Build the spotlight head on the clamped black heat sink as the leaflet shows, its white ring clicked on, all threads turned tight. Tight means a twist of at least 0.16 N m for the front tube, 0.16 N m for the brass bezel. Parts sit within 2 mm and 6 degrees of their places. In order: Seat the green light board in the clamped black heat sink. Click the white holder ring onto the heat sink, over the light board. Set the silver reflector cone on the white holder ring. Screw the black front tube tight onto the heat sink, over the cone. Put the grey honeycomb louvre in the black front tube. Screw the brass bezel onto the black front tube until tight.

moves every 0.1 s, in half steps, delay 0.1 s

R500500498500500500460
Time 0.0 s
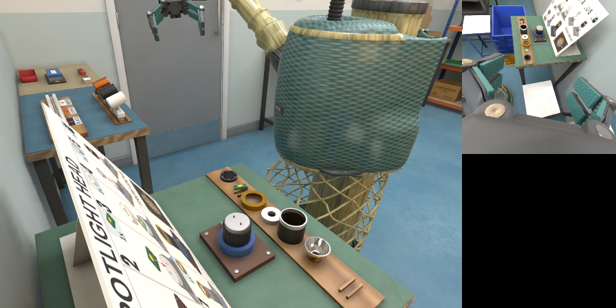C531 R469522451525565428403512478112e485476608

R506506493500500500460
R513514480500500500460
R523526464498502500460
R535540449498502500472
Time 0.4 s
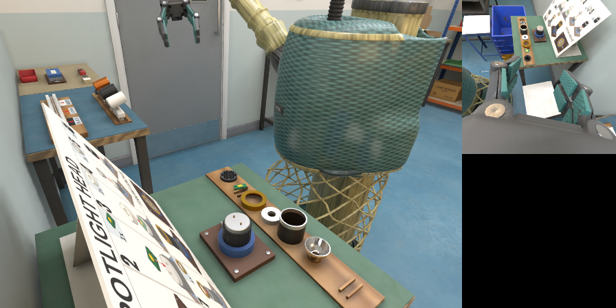C531 R471524448525564427403512478067e485475607

R541548438498502500500e478482446
R545552432496502501500e474482436
R547556429e474478428
R547554431496502499500
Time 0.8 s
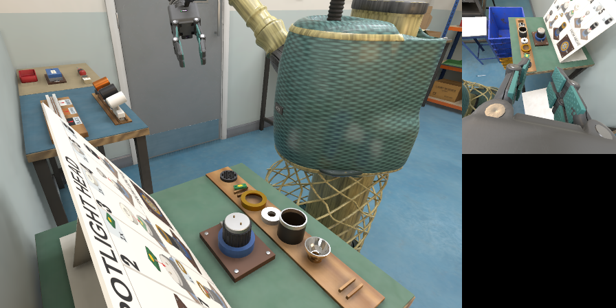C531 R480535435523563426403511479043e480471595

R547554431496504499500
R547556431496504499500
R549556429496502499500
R547554431496502499500
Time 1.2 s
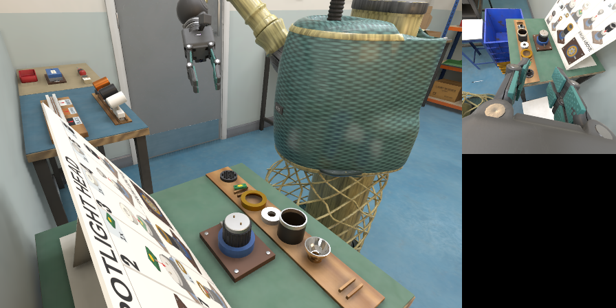C531 R489545422522562424403511481043e476465576

R547556431496502499500
R547556431496502499500
R547554431496502501500
R547554429496504501500
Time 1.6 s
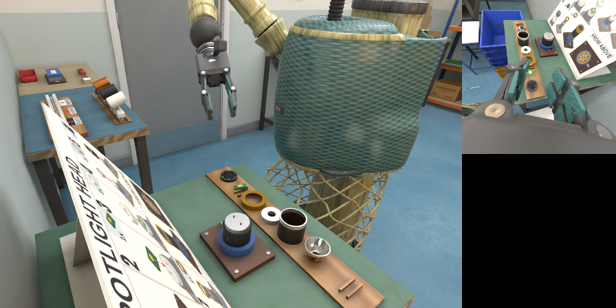C531 R500559405521560423402511482043e473462553

R545552432496504499500
R544550436496502499500
R534542451
R523528464498502500500
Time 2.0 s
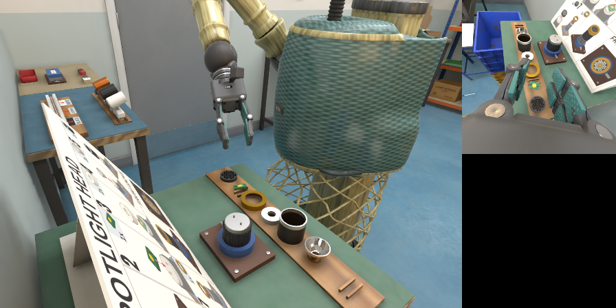C531 R509570391520558421402511484043e472462529

R513514478
hold
hold
hold
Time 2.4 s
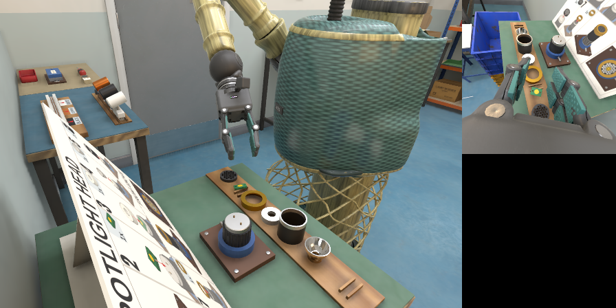C531 R511573387519557420402511485043e473463520

R500502500
R499512494
R499524487
R496542481502498499500
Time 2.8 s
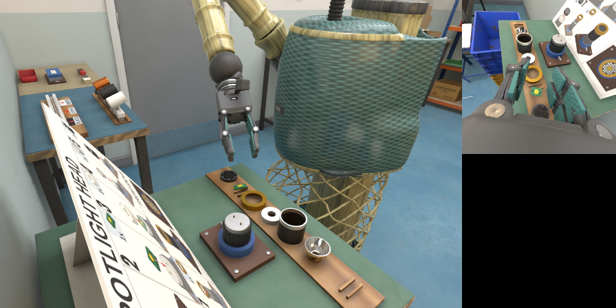C531 R511574386519557420402511484043e472464520

R497556479
R497558485502500499500
R498552491502500499500
R501538496e488522474
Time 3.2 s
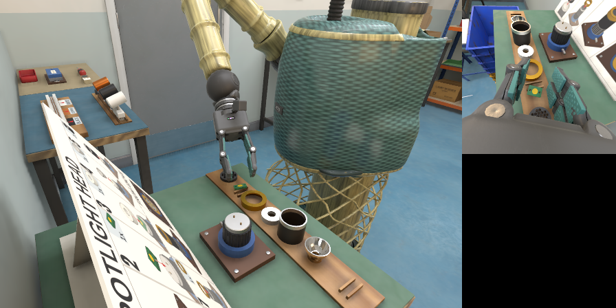C531 R510586382520559422402512484043e467471512

R500526500e496512483
R502514500
hold
R500500500
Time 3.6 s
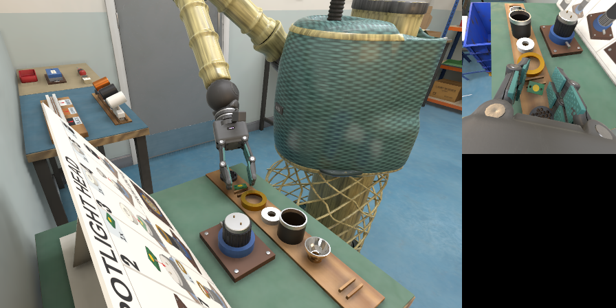C531 R510591382521559422402513484043e465475508

R500500500500500500483
hold
hold
R500500500500500500494
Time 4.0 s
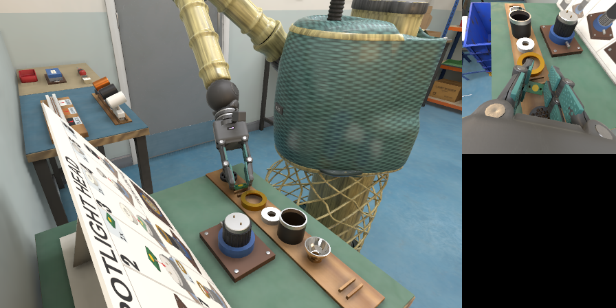C531 R510591382521559422402513484029e465475508

hold
hold
hold
Re493506504
Re486516509
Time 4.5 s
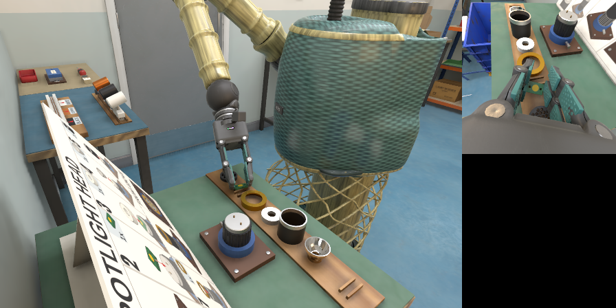C531 R510591382521559422402513484029e465475508

Re481520512
Re481520512
Re481520510
Re481520512
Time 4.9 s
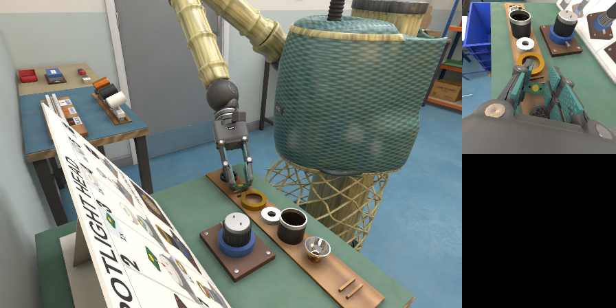C531 R510591382521559422402513484029e461479510

R498498500e481522512
Re481522512
Re483522510
Re483524510
